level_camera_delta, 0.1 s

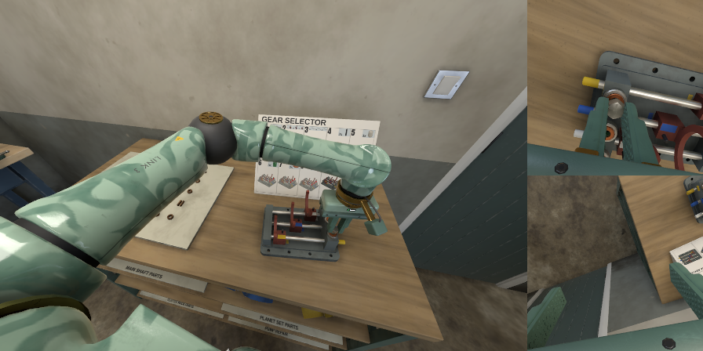R 509 43 209, 0 100 0, -93 0 36, 110. L 191 414 259, 0 100 0, -100 0 8, 16. Base. Camera 523, 0 66 75, 100 0 0

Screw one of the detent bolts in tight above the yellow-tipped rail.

R500500500 L500504500500500500484
